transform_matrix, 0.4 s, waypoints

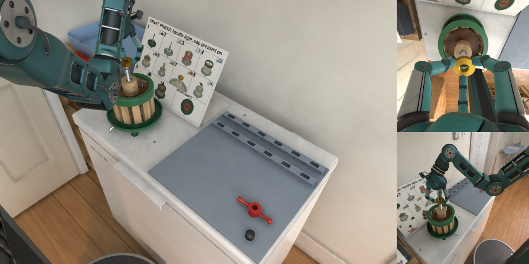R 401 375 268, 0 0 -100, -20 -98 0, 37, tips 0 -25 151, 25 14 152, -23 13 151. Base. Camera 88 -459 789, 42 57 -71, 81 -59 1
matrix: 0.979 -0.204 0.003 0.401 -0.204 -0.979 0.003 0.375 0.002 -0.004 -1.000 0.268; gripper: 0.037; thumb: 0.000 -0.025 0.151; index: 0.025 0.014 0.152; middle: -0.023 0.013 0.151
base: 0.000 0.000 0.000

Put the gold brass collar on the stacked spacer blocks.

matrix: 0.979 -0.203 0.003 0.401 -0.203 -0.979 0.003 0.377 0.003 -0.004 -1.000 0.236; gripper: 0.022; thumb: 0.000 -0.007 0.143; index: 0.000 0.000 0.138; middle: 0.002 0.002 0.137
